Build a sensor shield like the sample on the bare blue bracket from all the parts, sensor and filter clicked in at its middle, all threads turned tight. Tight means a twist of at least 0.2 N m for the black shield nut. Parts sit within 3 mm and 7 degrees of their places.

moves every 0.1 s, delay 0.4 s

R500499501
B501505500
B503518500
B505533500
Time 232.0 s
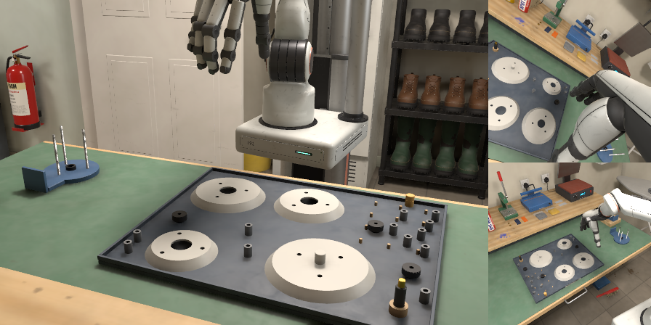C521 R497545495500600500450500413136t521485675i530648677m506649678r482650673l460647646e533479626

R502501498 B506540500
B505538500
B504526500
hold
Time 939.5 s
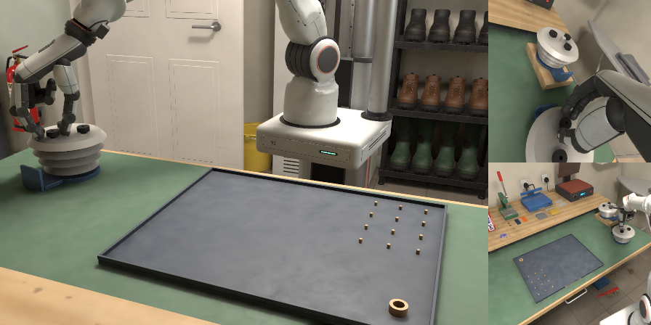C521 R397584507501600500405501469026t521542677i534590678m508589678r486557594l470556584e508484575

Rt500499500i500496500m500495500
Ri500495500m500495500
Ri500495500m501500500
Ri500495500
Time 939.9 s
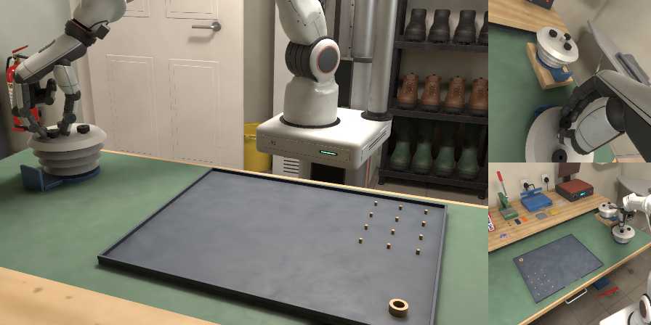C521 R397584507501600500405501469022t521541676i534585678m508584678r486557594l470556584e508484575

Rt501506499i499498499m500496498r500500499
Rt501517496i498493497m499490496r500501496l500500497
Rt502527492i497488495m499486494r500500496l501500496
Rt502521494i498490496m499489495r500500496l501501496
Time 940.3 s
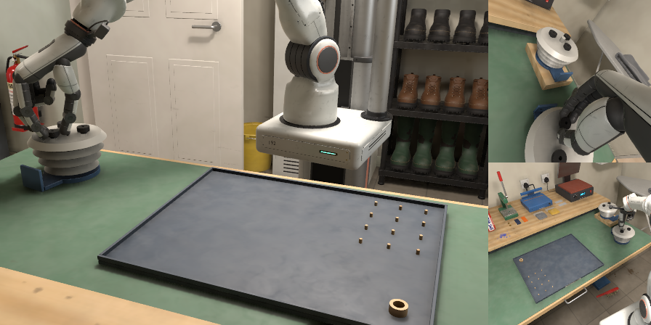C521 R397584507500600500405500469020t521540676i534581679m509582678r486557594l470556584e508484575

Rt502519495r500500496l501501496
R501499500500501500500r500500496
R501499501500507500500i498491497r500501496l500501497
R501499501500512500500r499501496l500501497
R501499501500515500500t502522494i498490497m499489495r499501496l500501497
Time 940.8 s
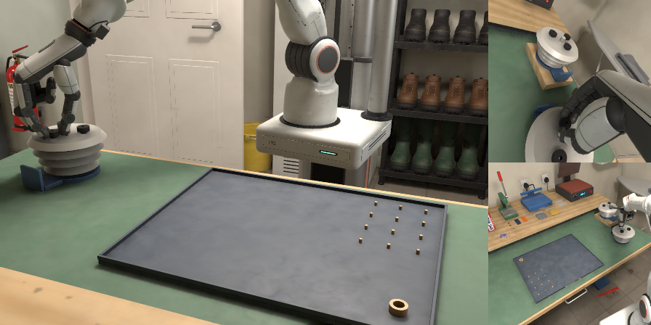C521 R397584507500600500405500469016t521543676i534580678m509580678r486557589l470557580e508484575

R501500501500515500500t504524492i498489496m499487494r499501496l500501497
R501500501500515500500t505527491i497488495m499486493r500501497l500501497
R501499501500515500500m500486493r500502498
R501499501500515500500r500502498
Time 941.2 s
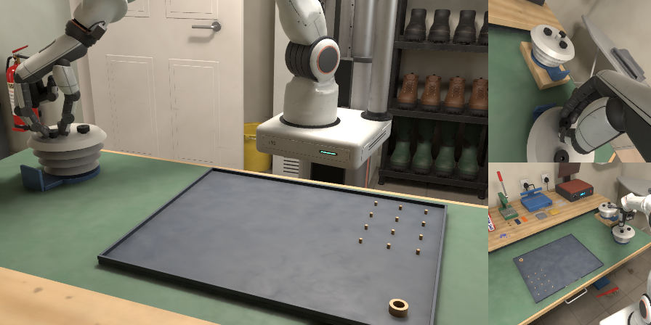C521 R397584507501600500402501481015t520543676i534580678m509580678r486558584l470558576e508485573

R500500502500515500500t507523493i498490496m500487494
R501500502500515500500t508520495i498491497m500488495r499502498
R501500501501515499500t509521493
R501500501501516499500t510524492i497490496m499486493r500501499
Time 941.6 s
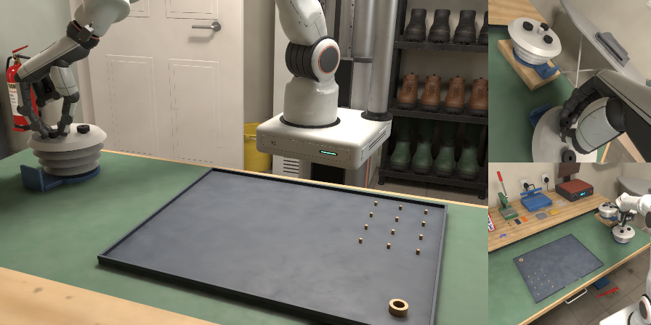C521 R397584507501600499400501504013t517545675i534579677m508580678r486559580l469559573e508486571

R501500501500516500500t511526491i497489495m498484492
R501500501500515500500
R501500502500515500500t513526492i497490496
R501500501500511500500
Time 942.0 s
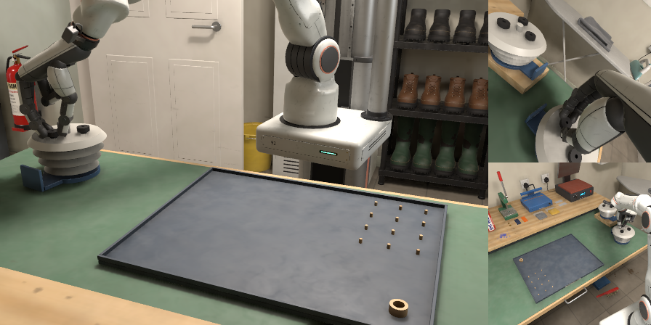C521 R397584507500600499403501526013t516545675i534578677m510581678r485561579l469559572e506489567

R501500501500508500500t514526491
R501500501500506499500
R501500500500506499500t515526492
R501500500500506500500
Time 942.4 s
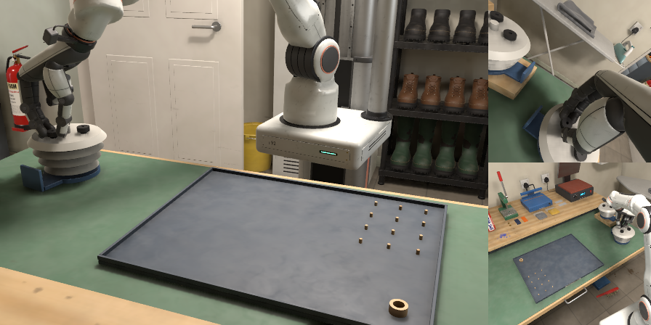C521 R397584507499600498411500546012t515545675i534578677m508581678r486561579l469559572e504491563

R501499501500498500500
Rt516526491
hold
hold
